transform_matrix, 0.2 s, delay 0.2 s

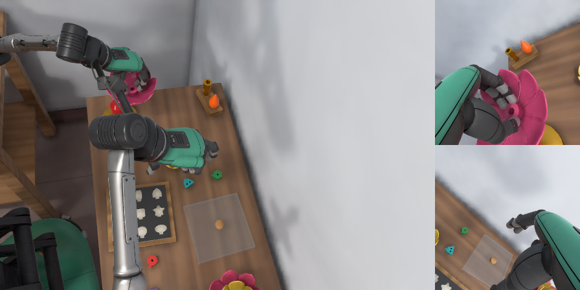R 535 -35 1098, 0 0 -100, 100 0 0, 96, tips 15 -12 123, 24 105 124, 6 106 125, -10 40 66, -21 39 60. L 509 255 976, 1 0 -100, -98 -20 -1, 18, tips 15 -30 124, 24 -63 125, 6 -64 125, -10 -42 56, -22 -42 51. Base. Camera 412 -317 1741, 28 40 -87, 92 -37 13
right matrix: 0.000 1.000 -0.002 0.535 1.000 0.000 0.001 -0.035 0.001 -0.002 -1.000 1.098; gripper: 0.096; thumb: 0.015 -0.012 0.123; index: 0.024 0.105 0.124; middle: 0.006 0.106 0.125; ring: -0.010 0.040 0.066; little: -0.021 0.039 0.060
left matrix: 0.196 -0.981 0.014 0.509 -0.981 -0.196 -0.003 0.255 0.005 -0.013 -1.000 0.976; gripper: 0.018; thumb: 0.015 -0.030 0.124; index: 0.024 -0.063 0.125; middle: 0.006 -0.064 0.125; ring: -0.010 -0.042 0.056; little: -0.022 -0.042 0.051
base: 0.000 0.000 0.000

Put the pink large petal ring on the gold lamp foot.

right matrix: 0.000 1.000 -0.001 0.534 1.000 0.000 0.000 -0.035 0.000 -0.001 -1.000 1.098; little: -0.021 0.038 0.060
left matrix: 0.195 -0.981 0.003 0.467 -0.981 -0.195 -0.002 0.283 0.003 -0.002 -1.000 0.969; gripper: 0.003; thumb: 0.016 -0.043 0.120; index: 0.023 -0.058 0.124; middle: 0.006 -0.057 0.123; ring: -0.010 -0.043 0.056; little: -0.021 -0.041 0.051
